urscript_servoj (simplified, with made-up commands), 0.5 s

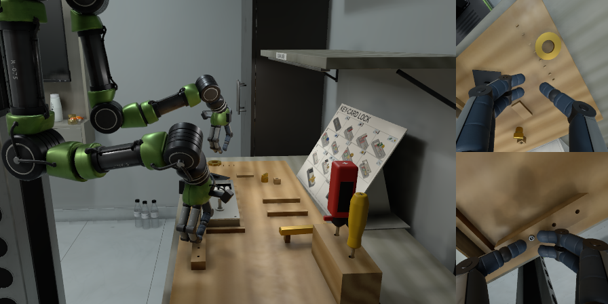R joints 15 -9 111 34 -94 105, 411 -259 37, -5 -9 -100, -43 -90 10, 14, tips 0 -16 129, 12 15 131, -12 15 131. L joints 7 -1 112 -26 -80 -140, 489 317 96, 0 1 -100, 66 75 0, 21, tips 0 20 145, 12 -19 146, -12 -19 146. Torso joints 719. Base. Camera 439 -1056 465, 5 96 -27, 100 -5 0
right: servoj([0.2588, -0.1612, 1.9361, 0.5898, -1.6396, 1.8371])
right: rq_move(227)
right: set_thumb([0.000, -0.016, 0.129])
right: set_index([0.012, 0.015, 0.131])
right: set_middle([-0.012, 0.015, 0.131])
left: servoj([0.1151, -0.0233, 1.9517, -0.4614, -1.3902, -2.4452])
left: rq_move(212)
left: set_thumb([0.000, 0.020, 0.145])
left: set_index([0.012, -0.019, 0.146])
left: set_middle([-0.012, -0.019, 0.146])
set_torso([0.719])
set_base([0.000, 0.000, 0.0000])

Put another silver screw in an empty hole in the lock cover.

right: rq_move(254)
right: set_thumb([0.000, -0.007, 0.129])
right: set_index([0.012, 0.006, 0.130])
right: set_middle([-0.012, 0.006, 0.130])
left: set_thumb([0.000, 0.020, 0.146])
left: set_index([0.012, -0.019, 0.147])
left: set_middle([-0.012, -0.019, 0.147])
set_base([0.000, 0.000, 0.0005])
